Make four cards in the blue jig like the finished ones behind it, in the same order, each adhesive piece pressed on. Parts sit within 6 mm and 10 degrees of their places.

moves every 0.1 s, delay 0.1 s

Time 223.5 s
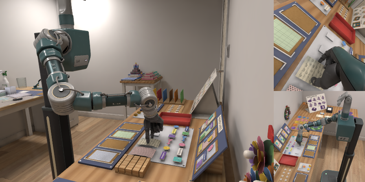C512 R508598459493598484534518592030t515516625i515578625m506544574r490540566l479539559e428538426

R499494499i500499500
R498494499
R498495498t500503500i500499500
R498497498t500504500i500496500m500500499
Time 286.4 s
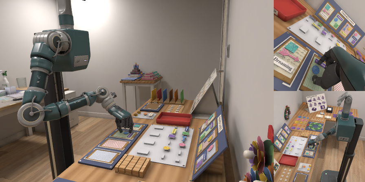C512 R479597483507600497593493465022t514520624i515571626m507545565r490542558l479541553e386559443

R493495503502500506500t501501501i500501500m500499502r500500502l500500502
R490494504505500511500m500499505r500498503l500499504
R489496503505500512500m499500506r500497504
R490499503504500510500t500501500m499500506r500498503l500499504
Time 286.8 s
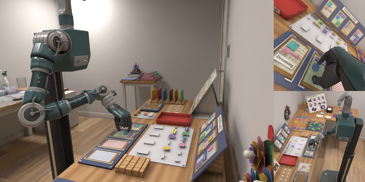C512 R475595483494600502593506465021t515521625i515572626m507544570r491540561l478540556e388559442

R494504503502500506500m500500502
R498507502m500500502r500500502
R499505501m500500502l501500501
Rr500500502
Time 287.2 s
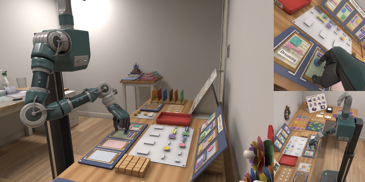C512 R473596484489599504593511465020t515522625i515571625m506544573r491539564l478539559e388559443

Rr500501501
Ri500501500r500501501
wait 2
R499501501t500497500i500504501r499500501
R500497501i500506501
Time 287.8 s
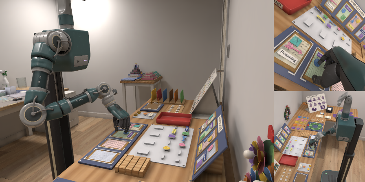C512 R473596484489599504593511465021t515521625i515572625m506543574r490540565l479539559e388559443

R505487500t500497500
R513479499e518500497
R530485496499500499500i500499500e529501499
R546496494499500498500e536502504
